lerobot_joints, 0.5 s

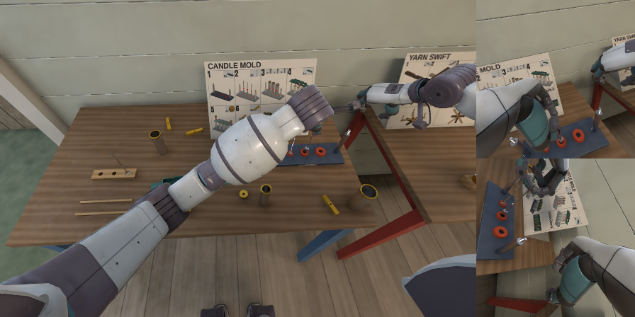R joints 40 79 -44 105 67 -38 -26, 648 -517 175, 33 -33 -88, 70 71 0, 45, tips 21 25 153, 30 90 155, 6 91 154. L joints 45 0 -57 104 7 -86 72, 584 -290 173, 3 -39 -92, -100 0 -3, 0, tips 24 -48 133, 28 -67 135, 9 -56 79. Torso joints 565. Base. Head -3 55. Camera 105 -5 694, 57 -3 -82, -5 -100 0
{"right_j1.pos": 40.3, "right_j2.pos": 79.0, "right_j3.pos": -44.4, "right_j4.pos": 105.2, "right_j5.pos": 66.6, "right_j6.pos": -37.5, "right_j7.pos": -25.7, "right_grip.pos": 37, "right_thumb_x.pos": 21.5, "right_thumb_y.pos": 25.4, "right_thumb_z.pos": 153.1, "right_index_x.pos": 29.6, "right_index_y.pos": 90.2, "right_index_z.pos": 154.9, "right_middle_x.pos": 6.0, "right_middle_y.pos": 90.5, "right_middle_z.pos": 154.4, "left_j1.pos": 45.4, "left_j2.pos": 0.5, "left_j3.pos": -57.4, "left_j4.pos": 103.5, "left_j5.pos": 7.3, "left_j6.pos": -86.2, "left_j7.pos": 71.9, "left_grip.pos": 0, "left_thumb_x.pos": 24.1, "left_thumb_y.pos": -47.6, "left_thumb_z.pos": 132.7, "left_index_x.pos": 28.0, "left_index_y.pos": -66.8, "left_index_z.pos": 135.3, "left_middle_x.pos": 8.7, "left_middle_y.pos": -55.9, "left_middle_z.pos": 78.6, "t1.pos": 565.0, "forward.pos": 0.0, "left.pos": 0.0, "turn_left.pos": 0.0, "pan.pos": -3.1, "tilt.pos": 55.1}

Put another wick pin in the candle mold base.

{"right_j1.pos": 40.2, "right_j2.pos": 78.9, "right_j3.pos": -44.4, "right_j4.pos": 105.1, "right_j5.pos": 66.8, "right_j6.pos": -37.4, "right_j7.pos": -25.9, "right_grip.pos": 37, "right_thumb_x.pos": 21.7, "right_thumb_y.pos": 25.3, "right_thumb_z.pos": 152.8, "right_index_x.pos": 29.6, "right_index_y.pos": 90.4, "right_index_z.pos": 155.0, "right_middle_x.pos": 6.0, "right_middle_y.pos": 91.1, "right_middle_z.pos": 154.5, "left_j1.pos": 44.5, "left_j2.pos": 0.8, "left_j3.pos": -57.7, "left_j4.pos": 102.2, "left_j5.pos": 6.6, "left_j6.pos": -83.5, "left_j7.pos": 72.2, "left_grip.pos": 0, "left_thumb_x.pos": 25.0, "left_thumb_y.pos": -52.1, "left_thumb_z.pos": 130.8, "left_index_x.pos": 28.6, "left_index_y.pos": -62.6, "left_index_z.pos": 133.2, "left_middle_x.pos": 8.8, "left_middle_y.pos": -55.9, "left_middle_z.pos": 78.5, "t1.pos": 565.1, "forward.pos": 0.1, "left.pos": 0.0, "turn_left.pos": 0.0, "pan.pos": -3.0, "tilt.pos": 55.0}
